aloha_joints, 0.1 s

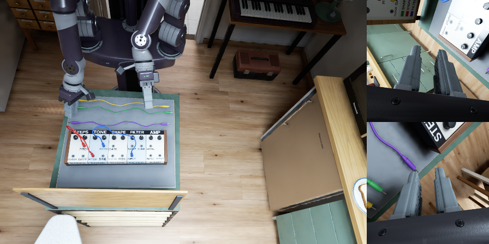R joints -5 18 -7 142 104 -13 12, 421 -208 108, 41 -18 -89, 82 -36 45, 22. L joints -28 3 -10 136 106 -30 9, 450 101 262, 74 15 -66, -65 -12 -75, 22. Torso joints 691. Base. Camera 925 106 1111, -43 13 -89, 1 99 14
[-0.496, 0.056, -0.176, 2.377, 1.858, -0.529, 0.160, 0.24, -0.084, 0.320, -0.121, 2.471, 1.807, -0.227, 0.206, 0.24, 0.691, 0.000, 0.000, 0.000]

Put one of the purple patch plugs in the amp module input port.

[-0.531, 0.076, -0.186, 2.342, 2.016, -0.703, -0.045, 0.24, -0.083, 0.319, -0.117, 2.470, 1.790, -0.224, 0.223, 0.24, 0.691, 0.000, 0.000, 0.000]
